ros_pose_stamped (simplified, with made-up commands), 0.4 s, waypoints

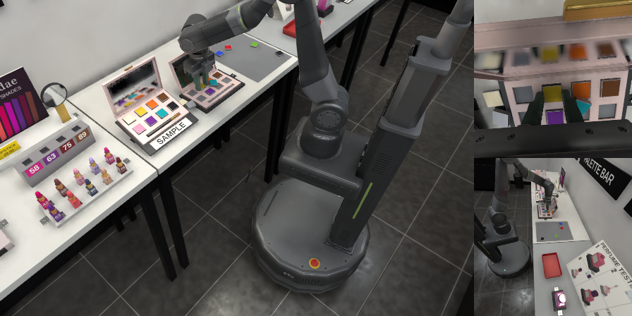R 526 43 887, -1 -2 -100, -24 -97 2, 29. Camera -49 921 1708, 28 -58 -77, -89 -45 1
pose: {position: {x: 0.5257, y: 0.0430, z: 0.8870}, orientation: {x: 0.993, y: -0.121, z: -0.004, w: 0.011}}
gripper: {position: 0.0288}

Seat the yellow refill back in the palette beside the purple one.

pose: {position: {x: 0.5266, y: 0.0433, z: 0.8880}, orientation: {x: 0.993, y: -0.119, z: -0.008, w: 0.008}}
gripper: {position: 0.0255}
